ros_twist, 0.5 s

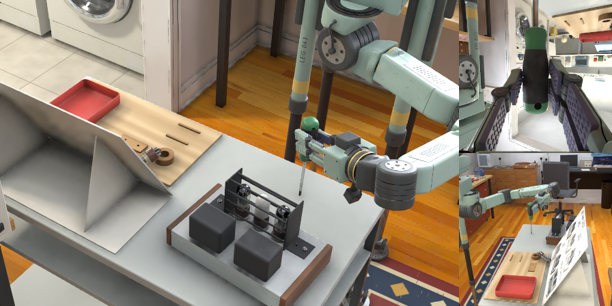R 587 55 164, -54 -79 -31, 83 -56 0, 33. Base. Camera 1631 356 1037, -69 -32 -65, -45 89 4

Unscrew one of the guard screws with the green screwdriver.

twist: {linear: {x: -0.002, y: -0.002, z: 0.000}, angular: {x: 0.52, y: -0.35, z: 0.00}}
gripper: {position: 0.019}
cmd_vel: {linear: {x: 0.000, y: 0.000}, angular: {z: 0.000}}
